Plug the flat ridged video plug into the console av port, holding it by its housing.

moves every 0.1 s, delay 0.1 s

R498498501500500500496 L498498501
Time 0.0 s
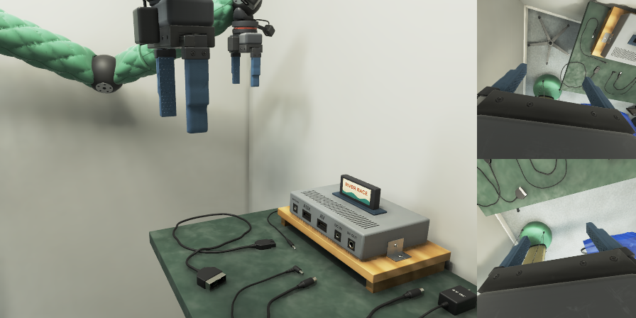C515 R483517361500600500541500409110e418469252 L505517513500600500540500409110e395510554

R501501507
R505505518500501500493
R509510529
R513513536500501500492
R515516543
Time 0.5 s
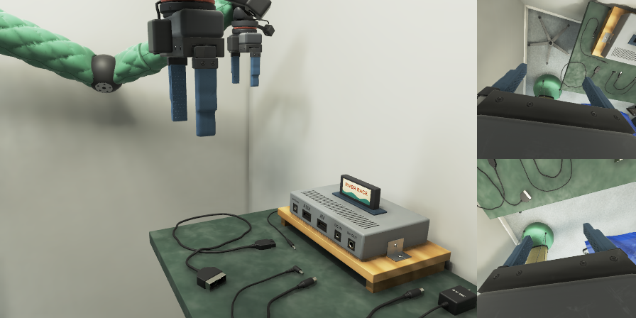C515 R485519367499600500540500408099e424479258 L505517514500600500541500409110e395510554

R516518547500502499492
R516520550500502499500e534543551
R516521551500502499492e535528550
R517522549500502499500e531524548
R518524550500503499492e528527551
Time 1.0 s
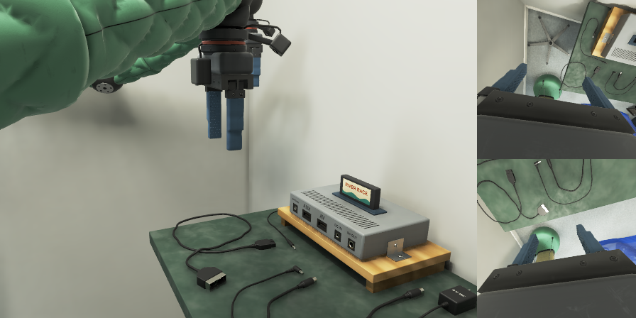C515 R496531394500600500537500407075e440500280 L505517514500600500541500409110e395510554

R517527548500503500500
R516529546500503499492
R515532545500503499500
R515534544500502499492
R514536541501502499500
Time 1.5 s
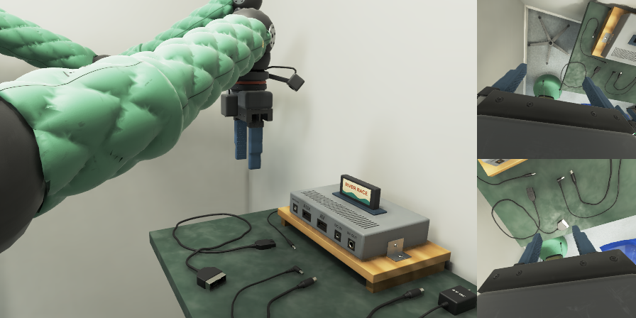C515 R505547418499600499532500405052e452513304 L505517514500600500541500409110e395510554

R514539539501502499497
R512542534500502500500
R510545530500502500500
R508545523501502499500
R505544517e499516524
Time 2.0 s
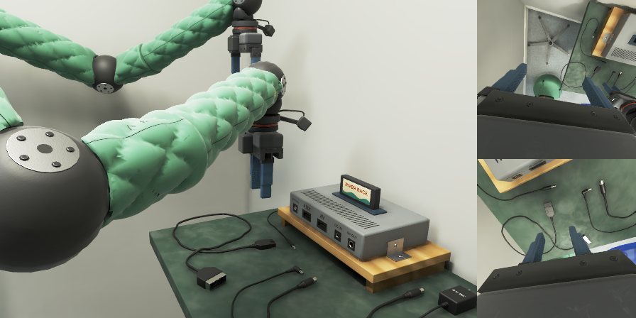C515 R512569436499600499529500404048e455524323 L505517514500600500540500409110e395510553

R503538510500501499500
R501532505
R500525503
R500517501
R499510501
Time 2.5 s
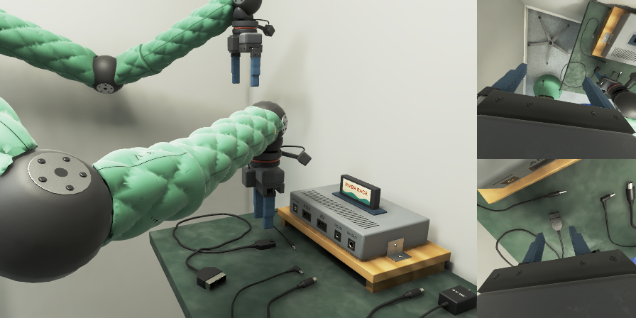C515 R514586441500600500528500404048e453531329 L505517514500600500541500409110e395510553

hold
hold
R499498500
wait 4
R498497501
hold
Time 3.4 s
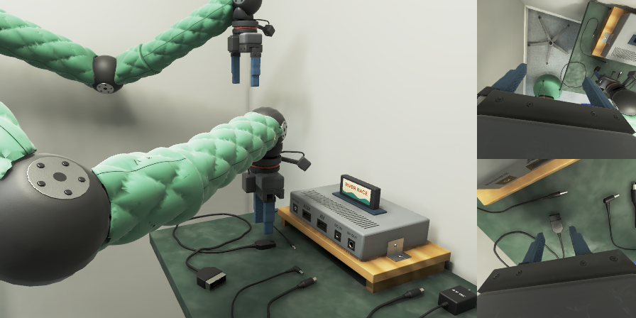C515 R514588441500600500528500404048e452532330 L505517514500600500540500409110e395510553

R498497500
R498498500
hold
hold
R499506500
R500515500
